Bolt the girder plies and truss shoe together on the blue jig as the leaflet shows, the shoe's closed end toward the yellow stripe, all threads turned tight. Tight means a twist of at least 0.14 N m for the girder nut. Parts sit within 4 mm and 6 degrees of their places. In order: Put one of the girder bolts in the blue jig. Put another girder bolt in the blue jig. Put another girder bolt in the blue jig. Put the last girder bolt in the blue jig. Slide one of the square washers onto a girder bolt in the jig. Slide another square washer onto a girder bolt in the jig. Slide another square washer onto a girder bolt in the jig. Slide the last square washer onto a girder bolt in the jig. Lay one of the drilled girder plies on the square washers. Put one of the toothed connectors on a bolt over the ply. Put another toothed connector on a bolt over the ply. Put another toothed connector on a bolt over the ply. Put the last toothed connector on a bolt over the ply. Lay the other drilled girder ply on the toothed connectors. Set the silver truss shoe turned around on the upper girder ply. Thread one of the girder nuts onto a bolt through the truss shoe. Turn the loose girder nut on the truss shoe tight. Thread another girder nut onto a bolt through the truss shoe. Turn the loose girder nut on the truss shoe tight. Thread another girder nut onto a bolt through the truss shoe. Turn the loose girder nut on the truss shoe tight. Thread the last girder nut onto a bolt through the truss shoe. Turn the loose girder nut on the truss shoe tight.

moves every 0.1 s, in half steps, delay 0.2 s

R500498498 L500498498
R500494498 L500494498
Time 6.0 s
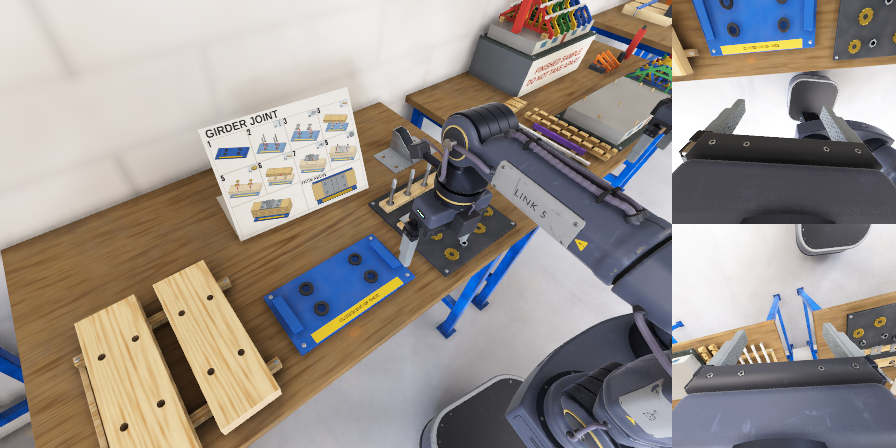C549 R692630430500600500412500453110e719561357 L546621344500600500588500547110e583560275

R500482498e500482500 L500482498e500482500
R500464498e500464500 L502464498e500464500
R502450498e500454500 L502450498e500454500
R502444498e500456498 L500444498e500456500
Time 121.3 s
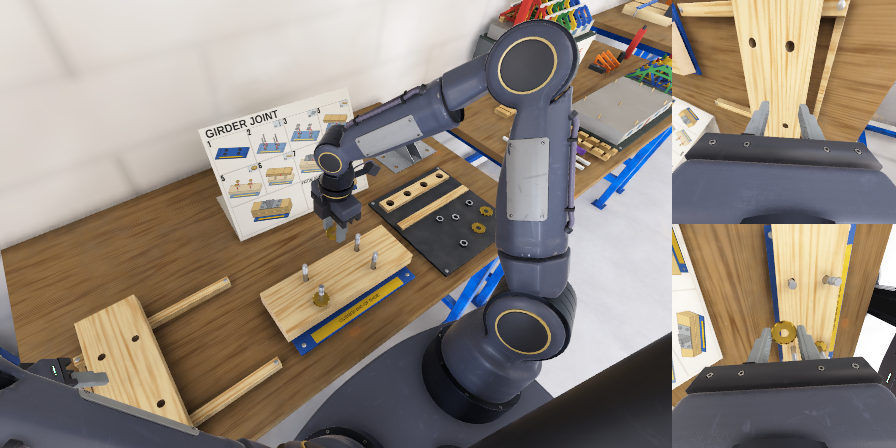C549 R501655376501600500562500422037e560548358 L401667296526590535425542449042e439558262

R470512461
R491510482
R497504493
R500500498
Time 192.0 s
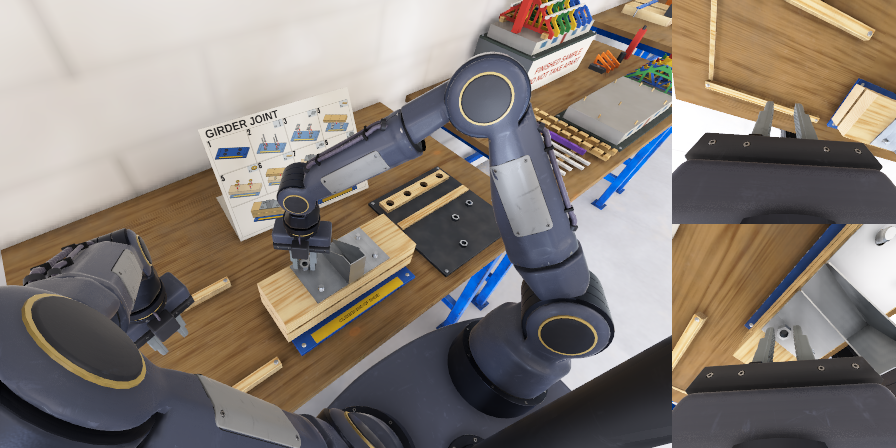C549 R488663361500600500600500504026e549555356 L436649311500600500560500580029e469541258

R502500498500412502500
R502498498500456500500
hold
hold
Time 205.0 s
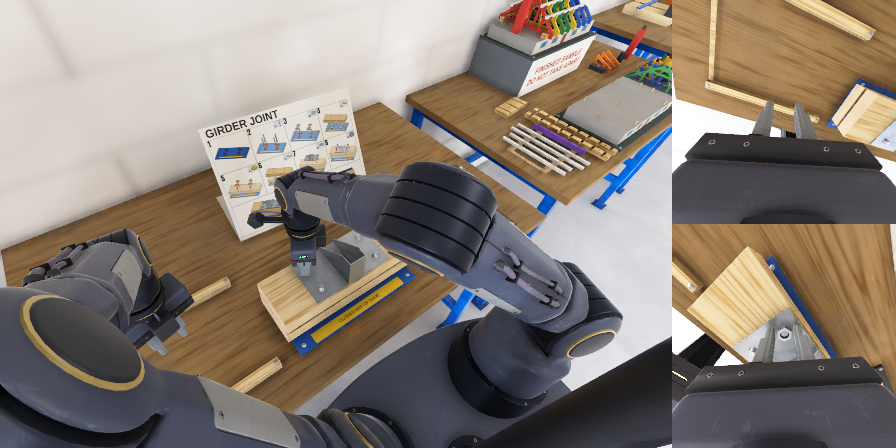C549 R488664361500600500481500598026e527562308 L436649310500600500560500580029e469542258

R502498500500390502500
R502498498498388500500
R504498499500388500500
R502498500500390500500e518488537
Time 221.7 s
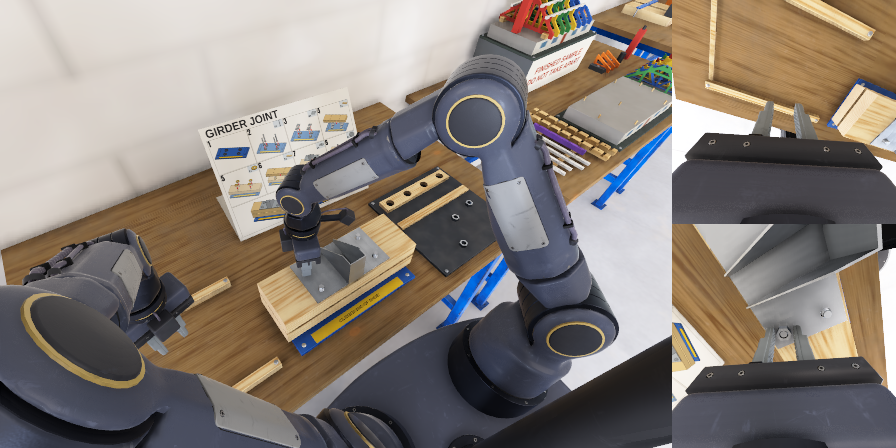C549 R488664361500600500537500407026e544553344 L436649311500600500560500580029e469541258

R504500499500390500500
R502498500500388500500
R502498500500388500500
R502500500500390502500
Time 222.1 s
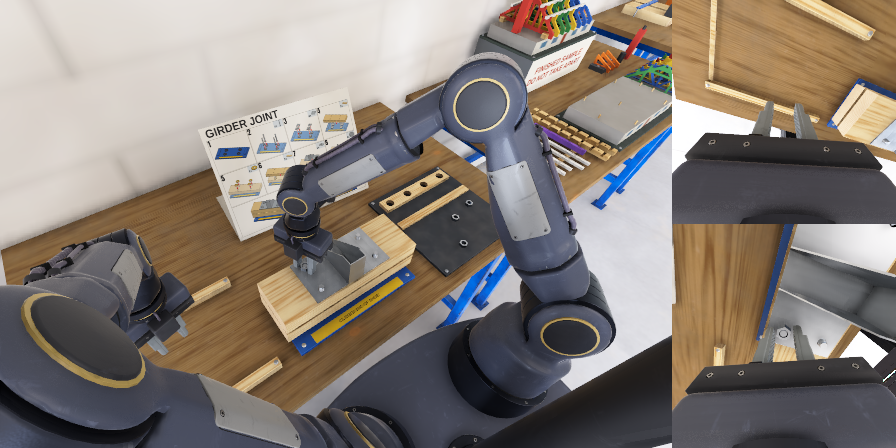C549 R488664361500600500592500461026e547555352 L436649311500600500560500580029e469541258

R504500499500390502500
R504500499500390500500e512516528
R502498498500390500500
R502498498500388500500
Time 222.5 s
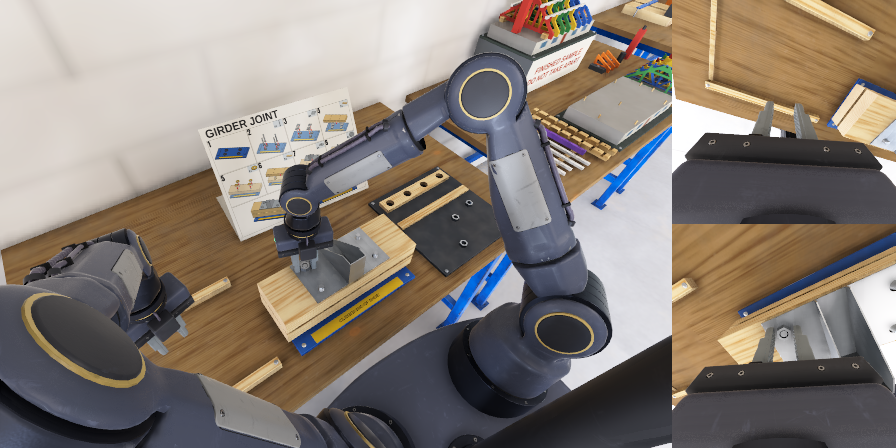C549 R488664361500600500592500539026e551558360 L436649311500600500560500580029e469541258

R502498500500390500500
R502500500500412500500
R502500500500456500500
hold
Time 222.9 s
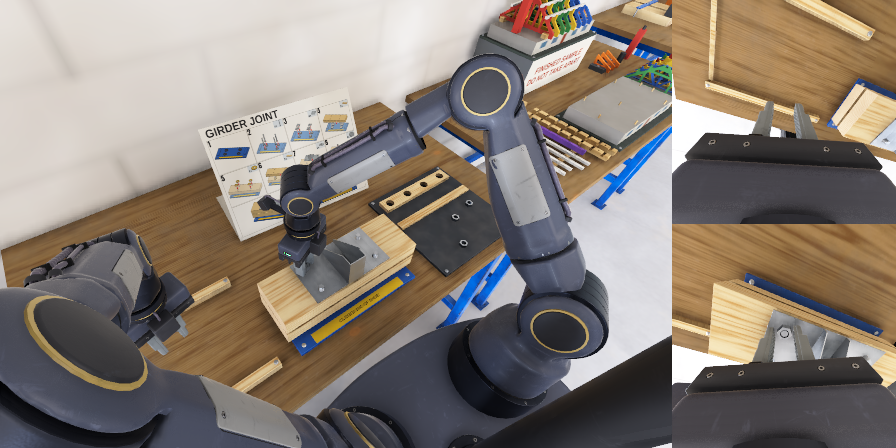C549 R488664361500600500536500593026e553562367 L436649311500600500560500580029e469542258

hold
R502498498500502500474
hold
hold
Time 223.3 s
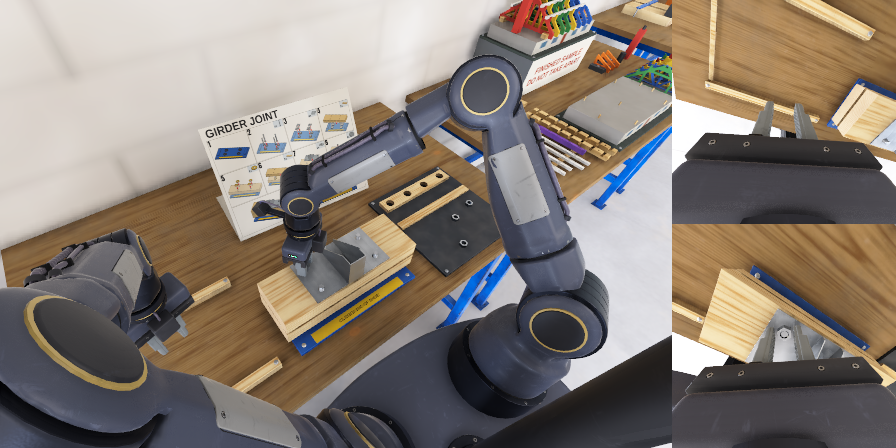C549 R488664361500600500525500597026e553563368 L436649311500600500560500580029e469542258

hold
hold
hold
R502498498500506502500
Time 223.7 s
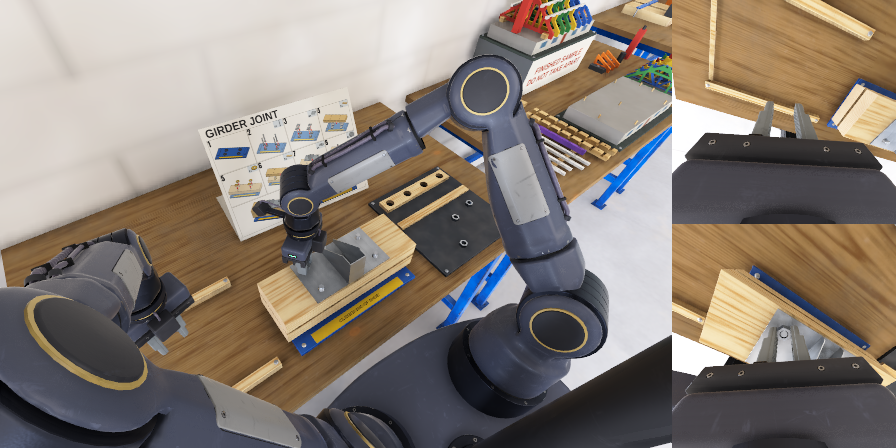C549 R488664361500600500526500597018e553563368 L436649311500600500560500580029e469542258

R502498498500542502500
R502500498500582500500
R502500498500604500500
R502500498500608500500
R502500498500606500500
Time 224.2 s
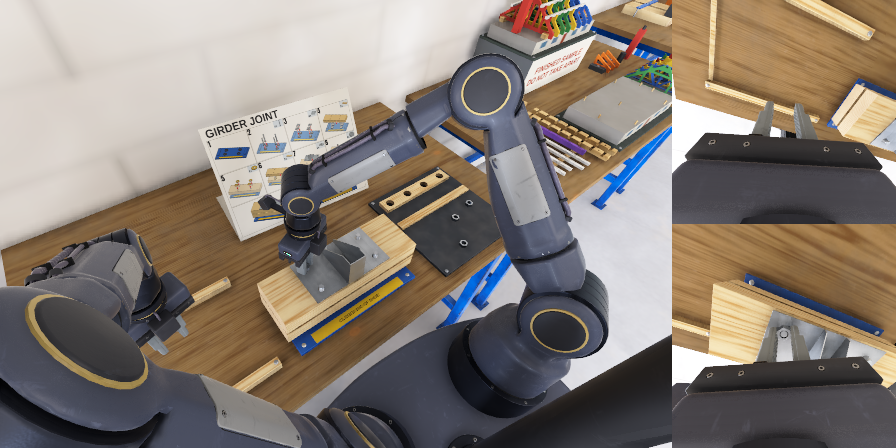C549 R488664361500600500552500585018e553561366 L436649311500600500560500580029e469542258

R502500498500606500500e484482463
R502500498500608500500
R502500498500608500500
R504500499500606500500
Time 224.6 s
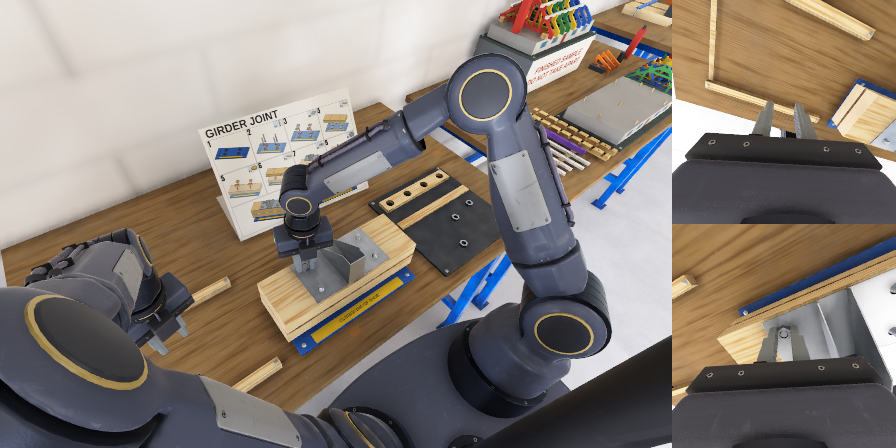C549 R488664361500600500597500524018e550558359 L436649311500600500560500580029e469542258

R504500499500606500500
R502500498500606498500
R502500498498606498500
R504500499498606500500
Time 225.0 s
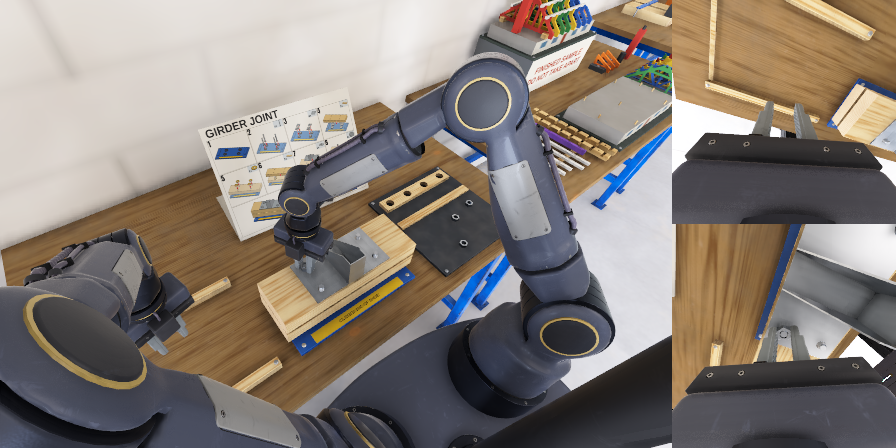C549 R488664361499600500586501449018e547555352 L436649311500600500560500580029e469542258

R504500499500608500500e480494458
R502500498500608500500
R502500498500608500500
R502500498498606500500
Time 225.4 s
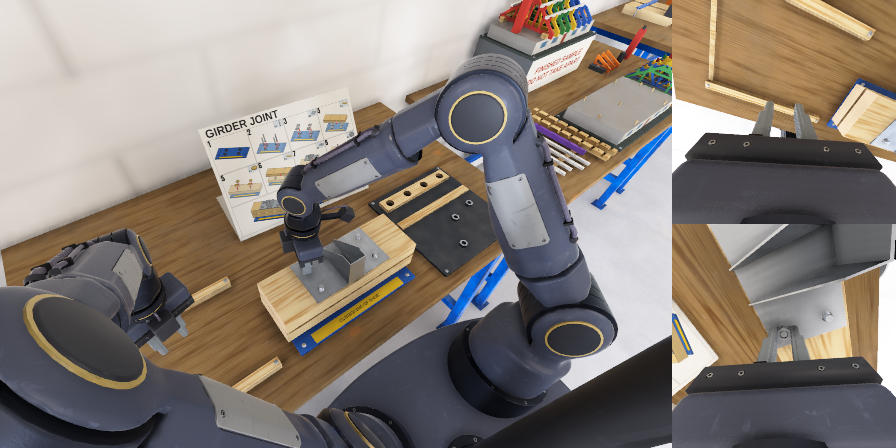C549 R488664361499600500526500404018e544553344 L436649311500600500560500580029e469542258

R502500498498608500500
R502500498500606500500
R502500498500606500500
R504500499500606500500e479506456
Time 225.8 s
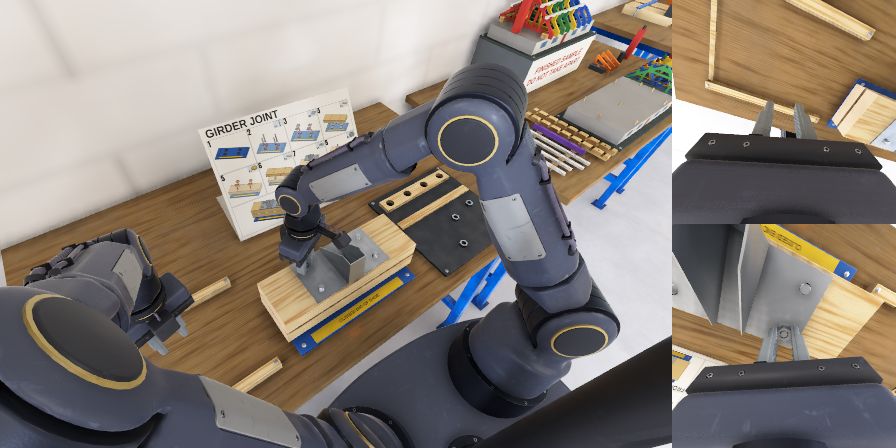C549 R488664361500600500450500413018e540553336 L436649311500600500560500580029e469542258

R502500498500606500500
R502500498500606500500
R502500498500606500500
R502500498500598500500
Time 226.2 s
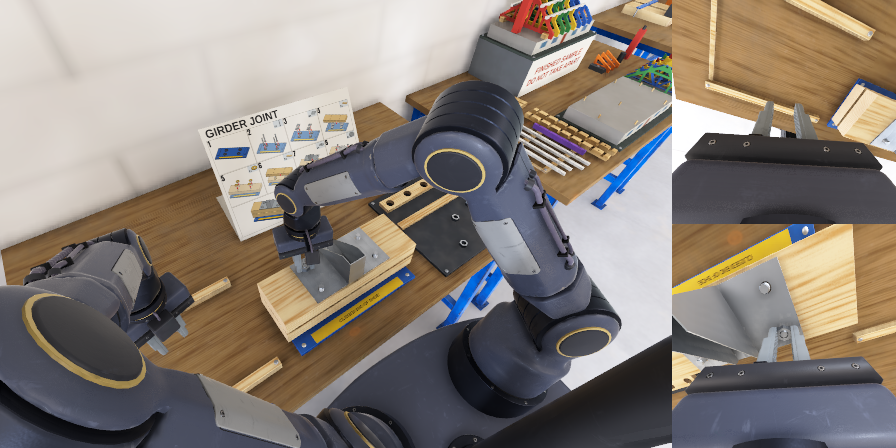C549 R488664361500600500404500472018e536554327 L436649311500600500560500580029e469542258

R502500498500588500500
R502500498500574500500
R502500498500566502500
R502500498500560502500e486514472
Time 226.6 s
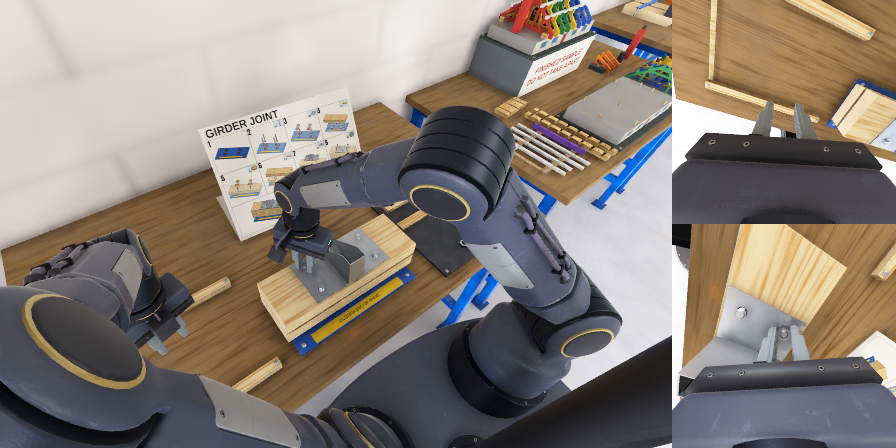C549 R488665361500600500409500541018e532556320 L436649311500600500560500580029e469542258

R502500498500552500500
R504498499500532500500
R504498499500516500500
hold
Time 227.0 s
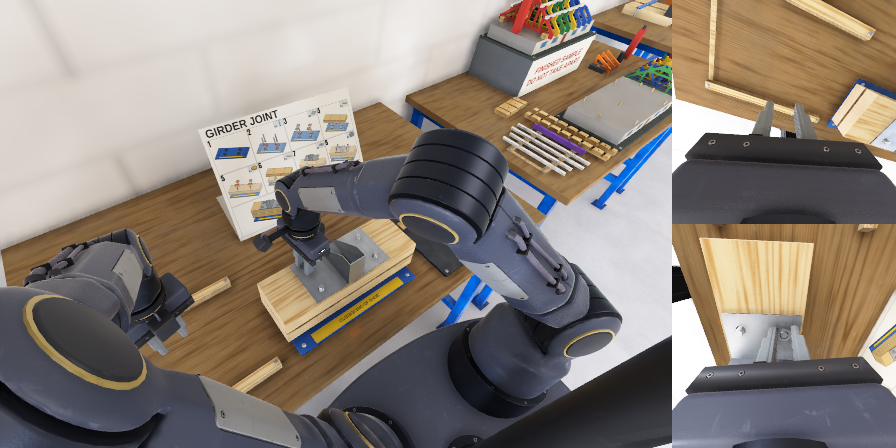C549 R488665361500600500433500574019e530559314 L436649310500600500560500580029e469542258

hold
R506500499500502500510
hold
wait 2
R504498501
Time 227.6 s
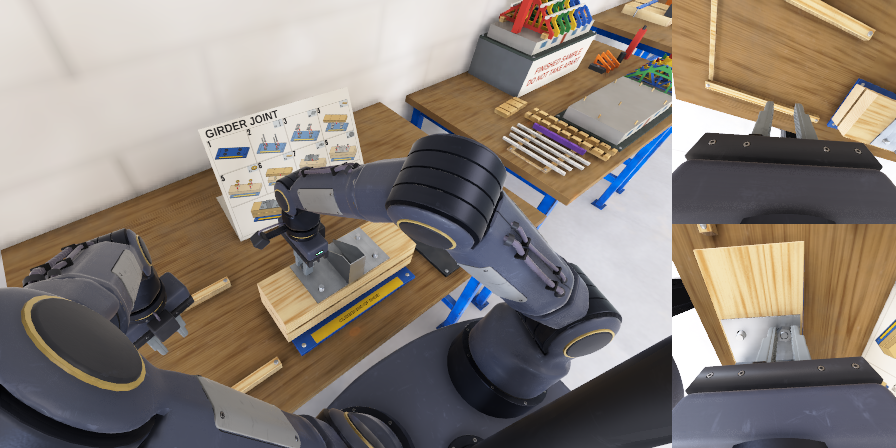C549 R488665361500600500437500578020e530559314 L436649311500600500560500580029e469542258

hold
R502496500
R504484501
R502464498
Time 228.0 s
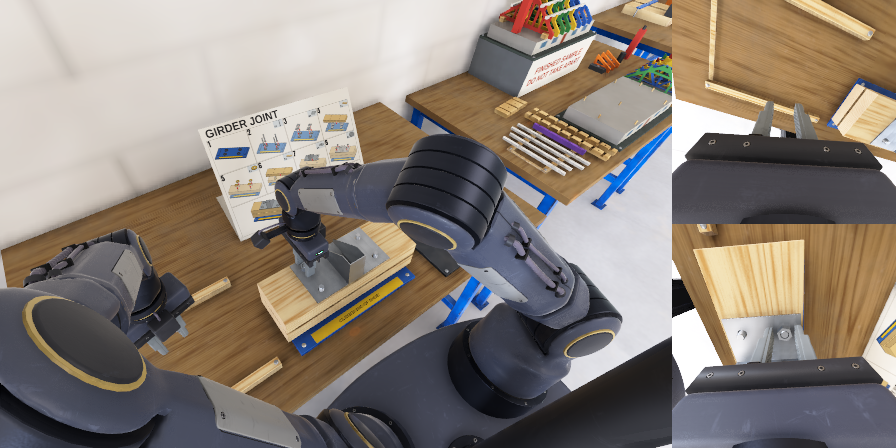C549 R488664361500600500438500578030e530559314 L436649311500600500560500580029e469542258

R502428498
R507404507500496500500
R534412544500480500500
R562436585500460500500
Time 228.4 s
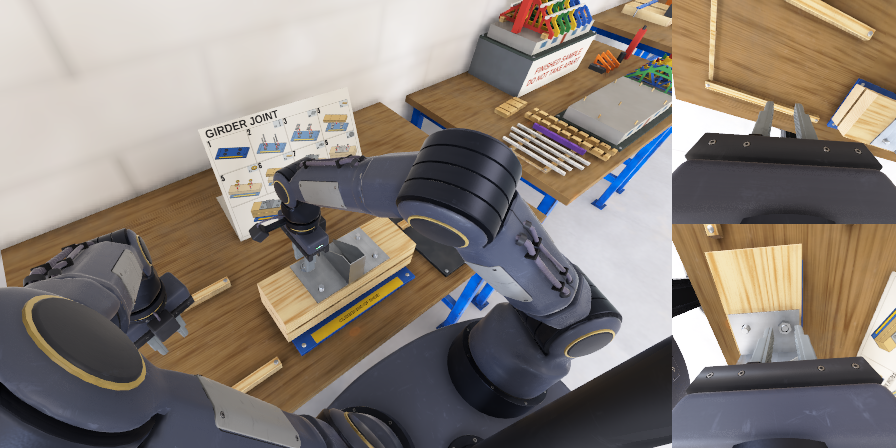C549 R488657361500600500438500578030e533556312 L436649311500600500560500580029e469542258

R585466615500444500500
R597488620500438500500
R605498616500434500500
R611500606500434500500e554488581
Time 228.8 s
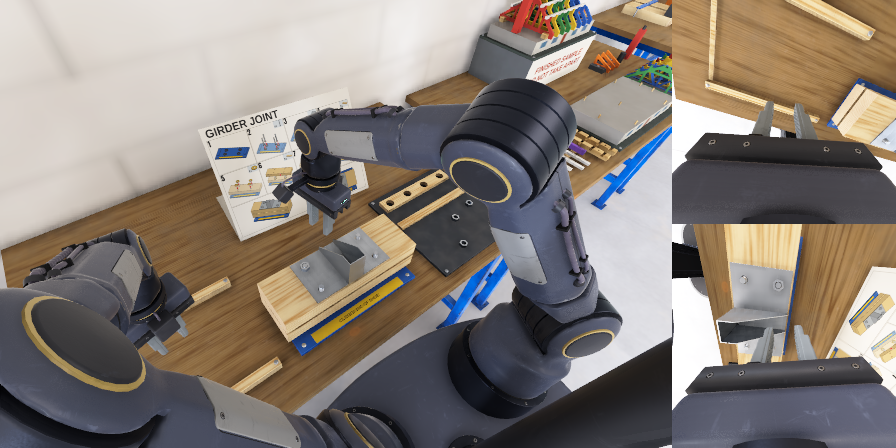C549 R498643376500600500420500560030e543548323 L436649311500600500560500580029e469542258

R616500587500434498500e559488566
R622498572502434498500e568486555
R629498553502434500500e580484543
R634498535500434500500
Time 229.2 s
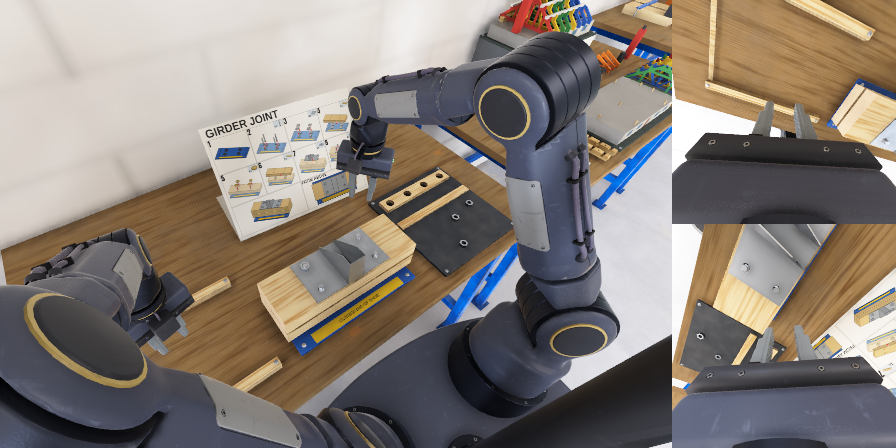C549 R521643398500600499402500517030e555545340 L436649311500600500560500580029e469542258

R641500518500434500500
R647502503500432500500
R648514487502428500500
R643532476500424498500
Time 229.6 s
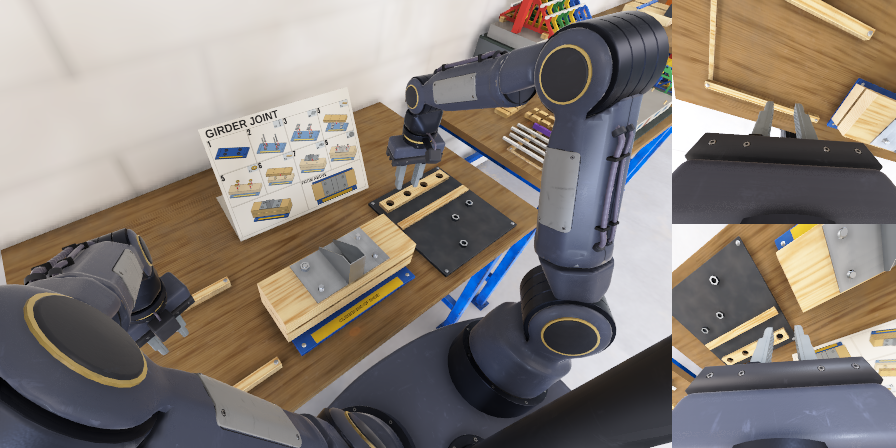C549 R549643407500600500405500470030e574541347 L436649311500600500560500580029e469542258

R630554474500420498500
R607574474500420498500
R580596478500420498500
R555610484500424500500
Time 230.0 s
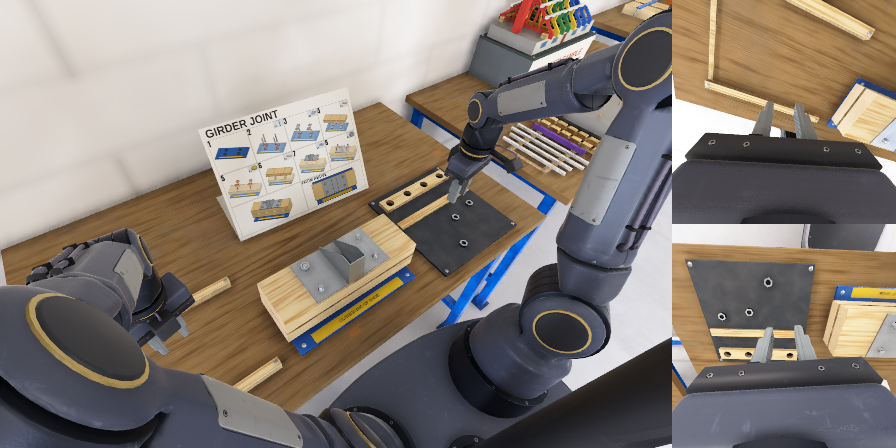C549 R578650403500600500434500425030e594539347 L437649311500600500560500580029e469542258

R530608491500434500500
R515592494502448500500
R505564497502464500500
R502538498502480500500
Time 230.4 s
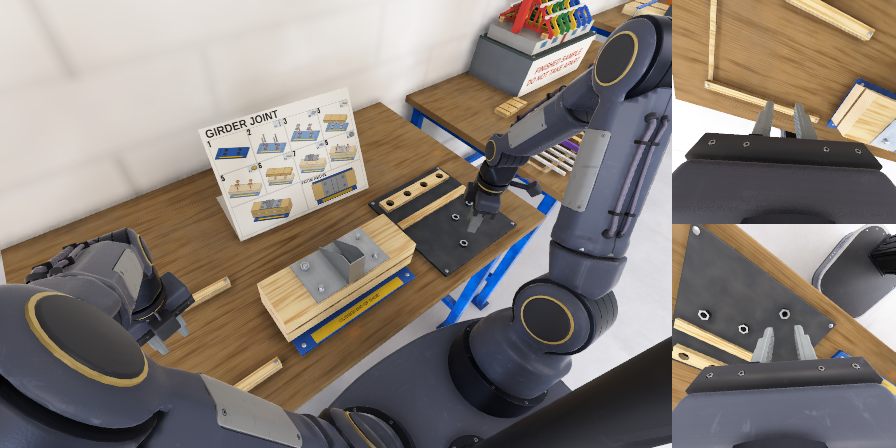C549 R591671400500600499482499402030e595546360 L436649311500600500560500580029e469542258

R500518498500492500500
R500504498500498500500
hold
hold
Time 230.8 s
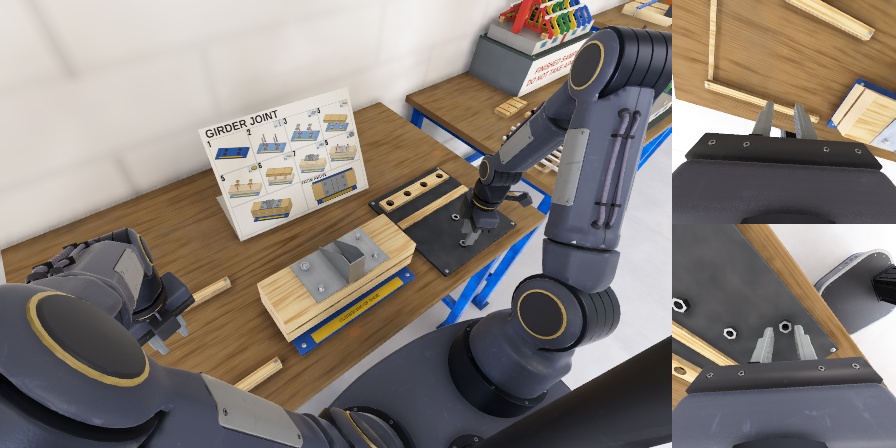C549 R591681400500600500500500400030e595551368 L436649311500600500560500580029e469542258

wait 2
R500500498
R500508498
R499522496500498500500
R499528496
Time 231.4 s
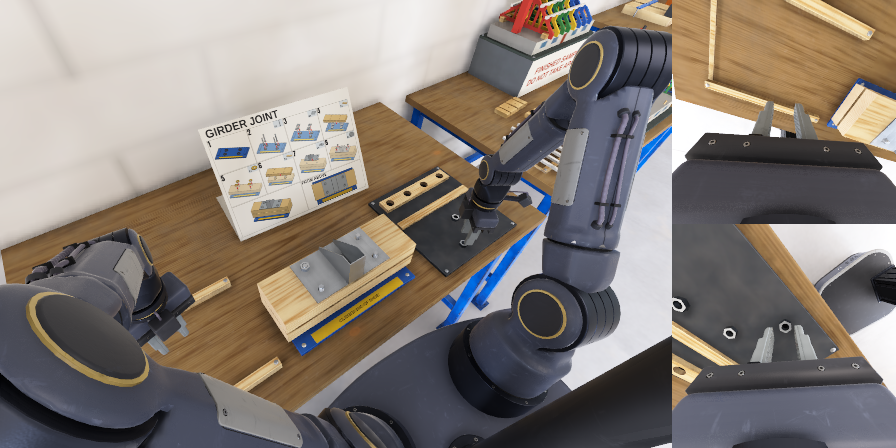C549 R591681400500600500500500400030e595551368 L436649311500600500560500580029e469542258

R501526496
R502518498
R500510498
R500504500
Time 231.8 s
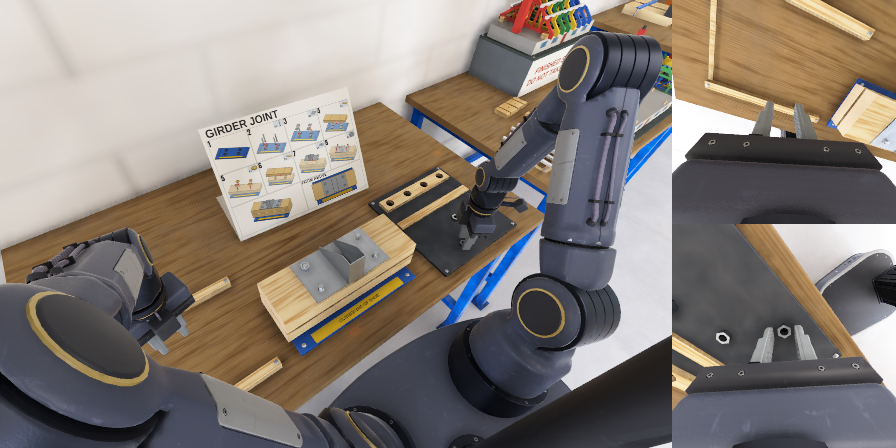C549 R591687400500600500501500400030e594555372 L436649311500600500560500580029e469542258

hold
hold
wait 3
R499498496
hold
